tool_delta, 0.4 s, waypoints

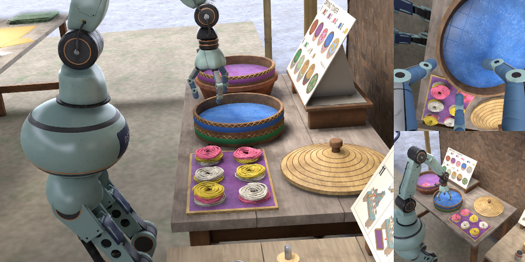R 6 540 1588, 0 100 1, 98 0 -20, 88, tips 0 -52 147, 45 26 146, -45 26 146. Base. Camera 690, -3 38 92, 100 8 0

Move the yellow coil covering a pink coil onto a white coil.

R354517525500499490501t500500500i500500500m500500500
